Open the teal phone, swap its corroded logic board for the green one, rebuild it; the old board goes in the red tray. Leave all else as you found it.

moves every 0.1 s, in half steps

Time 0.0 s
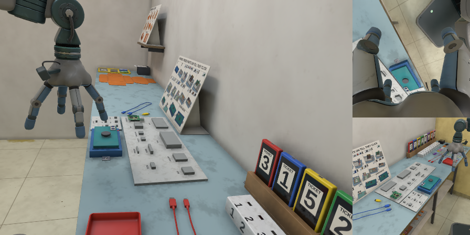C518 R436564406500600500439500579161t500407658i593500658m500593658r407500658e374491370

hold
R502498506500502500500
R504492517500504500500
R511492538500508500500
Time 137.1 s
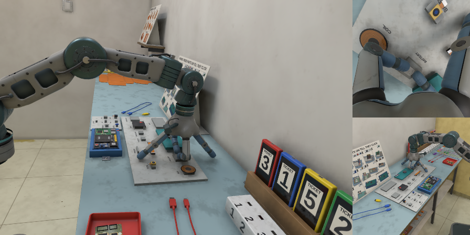C518 R512599433498600499471500596015t500483628i624500639m500517628r376500639e447522409

hold
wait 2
R500498500
hold
R500498500
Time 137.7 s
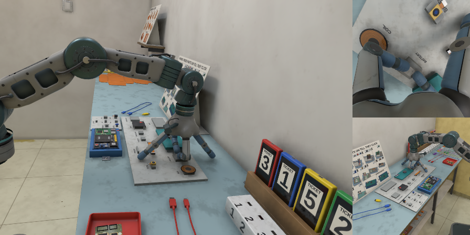C518 R512599433498600499471500596015t500483628i622500640m500517628r378500640e447522409

R500496500
hold
R500494500
R500492500
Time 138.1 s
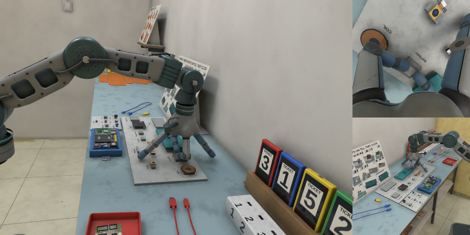C518 R512598433498600499471500596015t500483628i622500640m500517628r378500640e446522409

R500486500
R500480500
R500482500
hold
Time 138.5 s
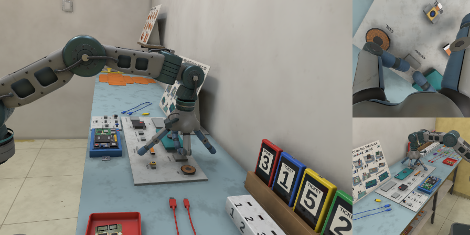C518 R512595433498600500471500596015t500483628i622500640m500517628r378500640e446521409

hold
hold
R494486502i499500501m500499499r501500501
R485474504i498500501m500498498
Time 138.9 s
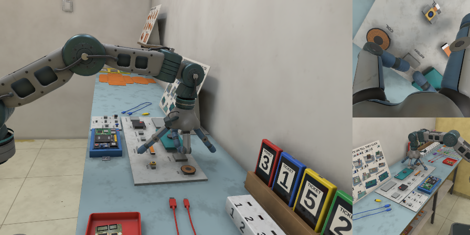C518 R512594433498600499471500596015t500483628i622500640m500517628r378500640e446520409

R457472515i498500502r502500502
R430478525
R404484535i496500503e434450487
R391494538t500501499i498500502m500499499
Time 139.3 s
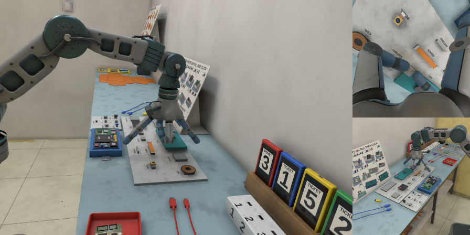C518 R495589439499600499471500596015t500483628i618500643m500517627r380500642e435511407

R384500539
R381500542i498500501
R382498543i500500499
R382498543
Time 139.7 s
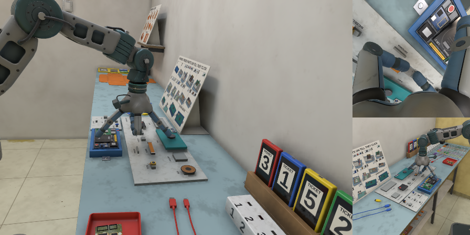C518 R470589447499600499471500596015t500483627i617500644m500517627r380500642e420501405

R382500543i499500501
R384500542
R390502540
R402506535
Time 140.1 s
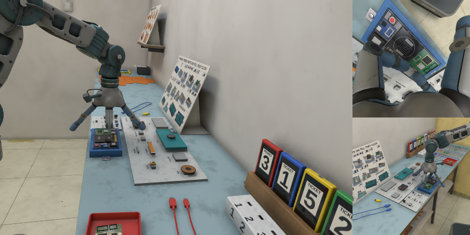C518 R449589455499600499471500596015t500483627i616500645m500517627r380500642e408496403

R430514525
R457522517
R481522508
R494518502
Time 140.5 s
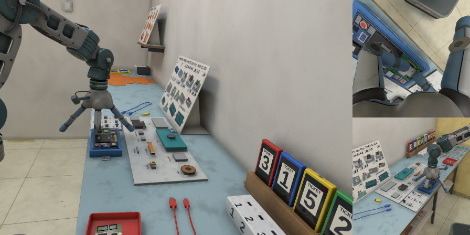C518 R438594458499600499471500596015t500483627i616500645m500517627r380500642e405495405

R500512500
R500510500
R500508500
R500508500
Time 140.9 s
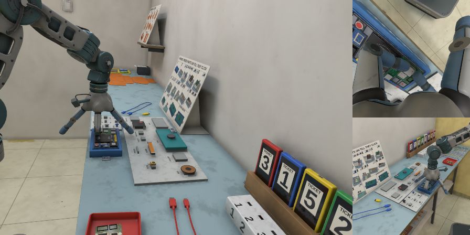C518 R438596458498600499471500596015t500483627i616500645m500517627r380500642e405495406

hold
R500504500
hold
R500504500
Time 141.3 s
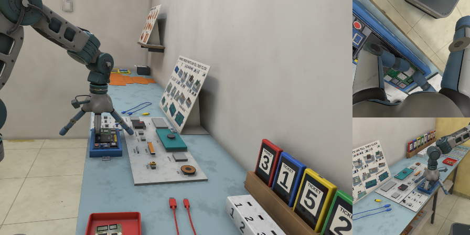C518 R438596459498600499471500596015t500483627i616500645m500517627r380500642e406496406

R500504500
R500504500
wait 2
R500500500
hold
R500498500m500499500
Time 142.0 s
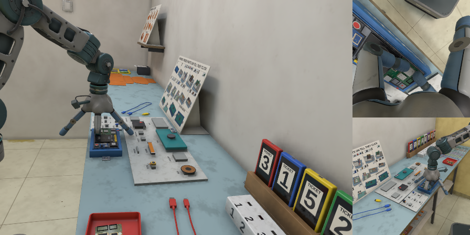C518 R438597459498600499471500596015t500483627i616500645m500517627r380500642e406496406

Rt500499500m500501500
R500496500t500498500m500502500
R501492504
R502482522499492498500i504500497r498500498
R502476546497482497500t500505500i508500493m500495500r496500496
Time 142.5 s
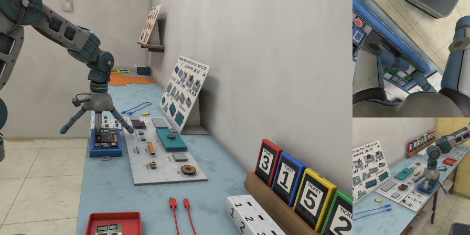C518 R438594460499600499469500595019t500481627i616500645m500519627r380500642e406495407

R502482571496472495500t500505500m500495500e507514549
R505494587496466493500e510526565
R505500587496466493500t500501500m500499500e508522569
R501502577498470491500t500501500i499500501m500499499r501500501
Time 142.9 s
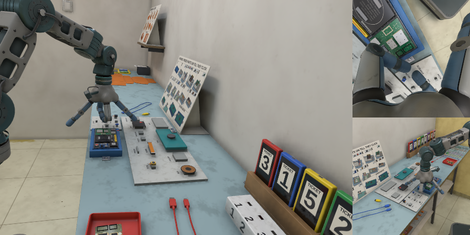C518 R439592477503600497449504586010t500486627i623500639m500515627r376500638e407499419

R501506554499478493500i500500499r501500500
R501506533499486496500i499500501r502500502
R501504517i497500502m500499500r503500502
Ri495500504r505500504
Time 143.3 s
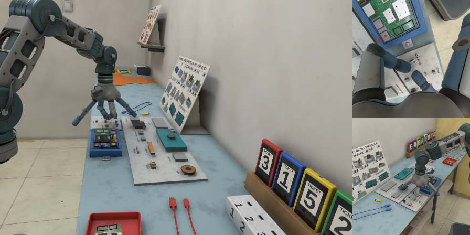C518 R439593485506600496439507579008t500487627i622500640m500514626r378500640e408501427

Ri494500505r505500504
Ri504500497m500501501r496500497
R499502498i503500498m500499500r497500498
R500510497i501500499r499500499
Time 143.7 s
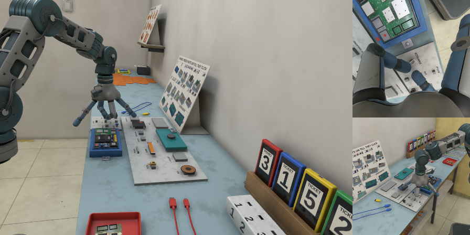C518 R439593485507600496439507579008t500487627i622500640m500514627r378500640e407501427

R500520497m500499500r502500502
R499522498t500501500
R499518498i498500502r502500502
R500514500i504500496r496500496
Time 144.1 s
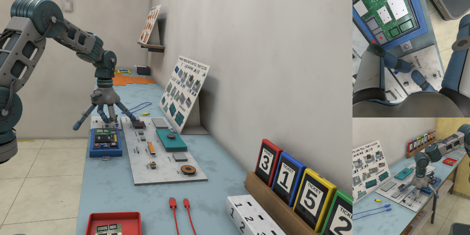C518 R439597485507600496439507579006t500488627i620500642m500513627r380500642e408502428

R500510500r496500496
R500506500
R500504500
hold
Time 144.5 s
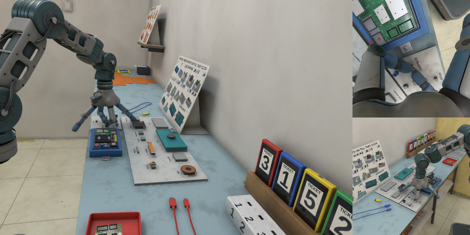C518 R439599485507600496439507579006t500488627i623500638m500513627r377500639e408503428

Ri500500501
Rt500505501i501500500m500495501
hold
Rt500505500m500495500
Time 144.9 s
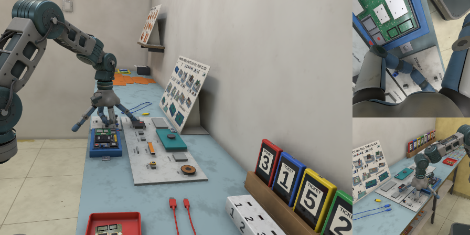C518 R439599485507600496439507579001t500491628i624500638m500510628r376500638e408503428

Rt500501499m500499499
Rt500501498i498500501r502500502
Ri498500502r503500503
Ri497500503
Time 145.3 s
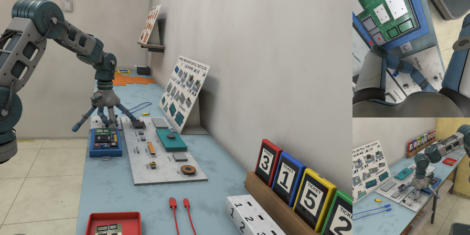C518 R439599485507600496439507579001t500491628i623500639m500511628r377500639e408503428

Ri497500503r503500503
hold
Ri499500500
Ri501500499r499500499
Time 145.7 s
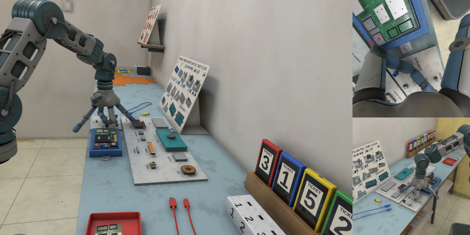C518 R439599485507600496439507579001t500491628i620500642m500511628r380500642e408503428

R500498500i500500499
Ri499500501
R500496500
R500496500
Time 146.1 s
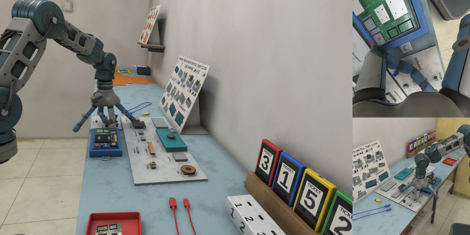C518 R439599485507600496439507579001t500491628i620500641m500511628r379500641e408503428

R500492500
R500490500
R500484500
R500480500
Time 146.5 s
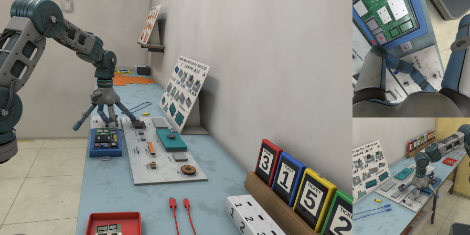C518 R439597485507600496439507579001t500491628i620500642m500511628r379500641e408502427

R500486500
hold
hold
R499490493500502500500
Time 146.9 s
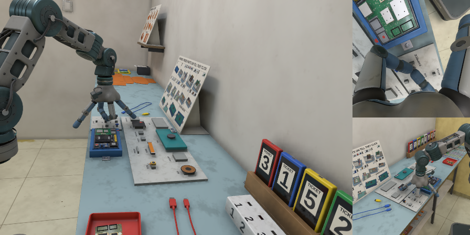C518 R439595485507600496439507579001t500491628i620500642m500511628r379500641e408501427

R500482484500508500500i498500501m500498498r501500500
R499484464500520500500i498500502r501500501
R498492444500530500500i497500502r502500502
R496496430500536500500r504500503
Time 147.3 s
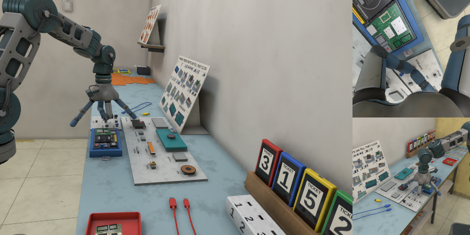C518 R439592478507600496450507587001t500491628i618500644m500511628r380500641e406499421

R496498430500536500500r502500502
R498504444500528500500
R498508460498520501500r502500501
R499510480498510501500r500500499
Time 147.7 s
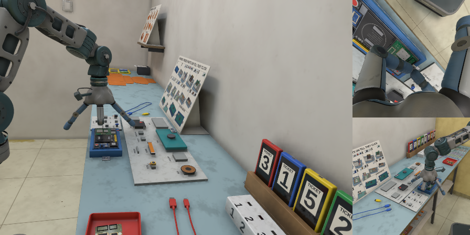C518 R439593466506600495470507595001t500491628i616500644m500511628r382500644e404496412

R501512494
R500512500r501500501
R500510500
R500508500
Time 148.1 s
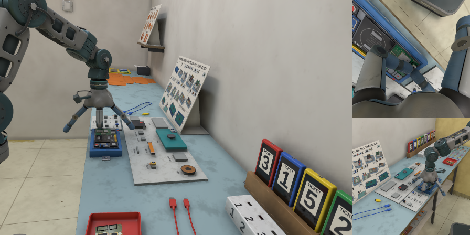C518 R439595465505600494471507596001t500491628i616500644m500511628r383500644e405497412

R500508500
hold
R500504500
hold
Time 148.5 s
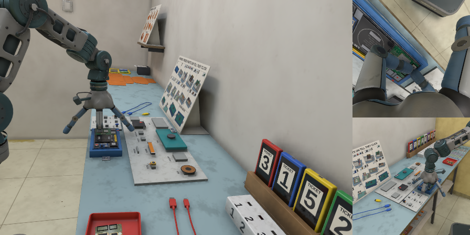C518 R439596465505600494471507596001t500491628i616500644m500511628r384500645e405497413

R500504500
R500504500
R500506500
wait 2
R500502500
R500500500m500499500
Rt500501500
R500500500t500499500m500501500
Rt500498500m500502500
hold
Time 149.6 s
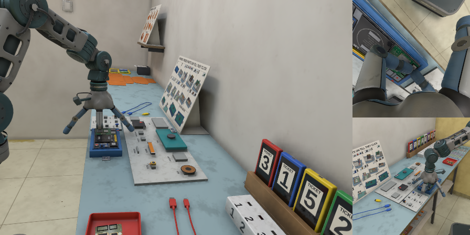C518 R439596465505600494471507596003t500490627i616500644m500512627r384500645e405497413

Rt500498500m500501500
hold
R500496500
R501492502
R508482519503492500500t500499500i502500498r498500498
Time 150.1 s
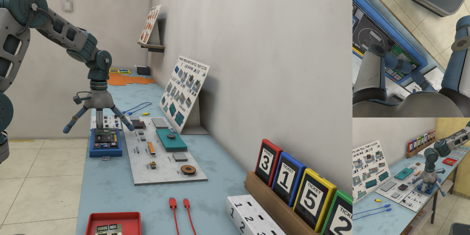C518 R439595465505600494471507595005t500488627i616500644m500512628r384500645e405497413

R518476540504482502500i505500496r495500496
R528482562504472502500i506500495r494500495
R537494576505466503500i504500497r494500495e531530550
R536500577505466503500i504500497
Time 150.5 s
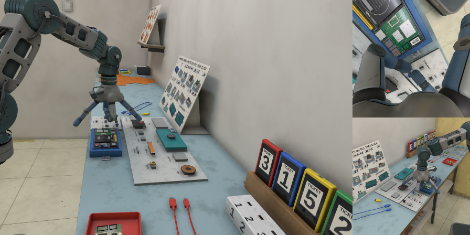C518 R445592479504600499451503587006t500488627i621500640m500512628r378500640e409500420

R530502564505470503500
R521506547504478502500r498500498
R513508528503486500500
R507504512r499500499
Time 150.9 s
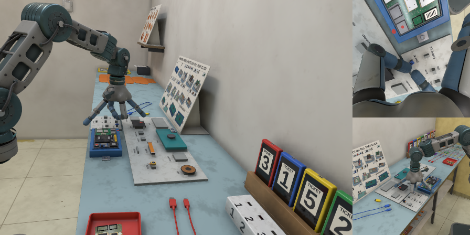C518 R449593488502600501439500579006t500488627i624500638m500512628r376500638e414504428

hold
hold
hold
R498510501500506500500
